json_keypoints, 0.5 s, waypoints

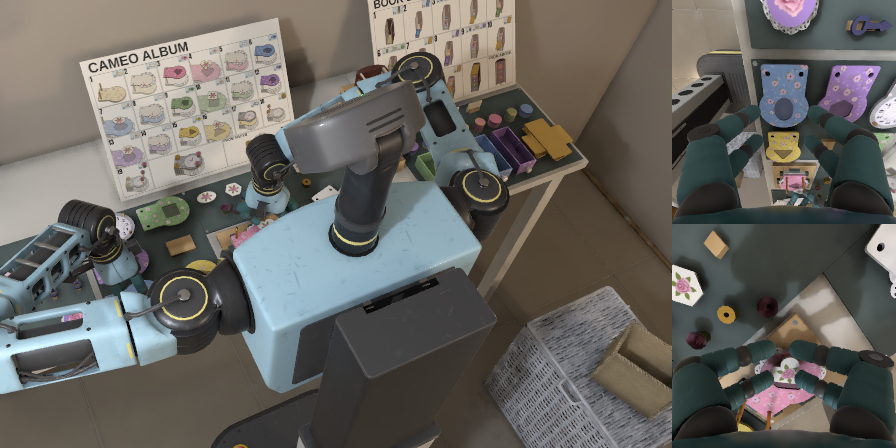R 396 -44 25, 6 -7 -100, -65 -76 1, 11, tips 19 -15 107, 19 12 106, -19 18 109, -19 -18 109. L 329 262 69, 0 -21 -98, 100 1 0, 48, tips 19 32 131, 19 -32 131, -19 -32 131, -19 32 131. Base. Camera -371 351 1204, 48 -36 -80, -46 -88 12
{"right": {"points": [388.5, -35.6, 144.3, 406.0, -32.0, 24.7, 385.7, -55.4, 25.0], "thumb": [18.7, -14.8, 107.0], "index": [18.6, 12.4, 106.2], "middle": [-18.6, 18.2, 109.0], "ring": [-18.6, -18.1, 108.9]}, "left": {"points": [329.1, 286.9, 186.7, 363.4, 261.9, 69.3, 295.1, 261.5, 69.3], "thumb": [18.6, 32.3, 131.0], "index": [18.6, -32.2, 131.0], "middle": [-18.6, -32.2, 130.6], "ring": [-18.6, 31.5, 130.6]}, "base": [0.0, 0.0, 0.000]}

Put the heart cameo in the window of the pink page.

{"right": {"points": [374.6, -26.1, 134.4, 390.7, -22.0, 14.6, 370.9, -45.2, 15.0], "index": [18.6, 12.2, 106.0], "middle": [-18.6, 13.0, 105.6], "ring": [-18.6, -12.9, 105.7]}, "left": {"points": [329.7, 287.2, 185.9, 363.9, 262.2, 68.4, 294.9, 262.5, 68.5], "thumb": [18.6, 33.1, 131.0], "index": [18.6, -32.7, 131.3], "middle": [-18.6, -31.6, 130.5], "ring": [-18.6, 31.2, 130.4]}, "base": [0.2, 0.1, 0.000]}
